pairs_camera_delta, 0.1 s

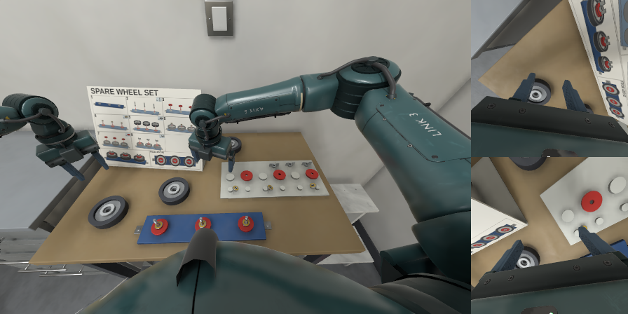R -72 20 523, -2 58 81, 95 27 -17, 110. L -448 43 493, 1 71 70, 74 -48 48, 55. Base. Head -10 45. Camera 483, 0 -71 -70

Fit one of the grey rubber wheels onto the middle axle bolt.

R: position x=+34 y=-40 z=+41 rotation rx=+3.2 ry=-5.0 rz=-7.4 | L: position x=+0 y=+0 z=+0 | base forward=+0 left=+0 turn_left=+0.0
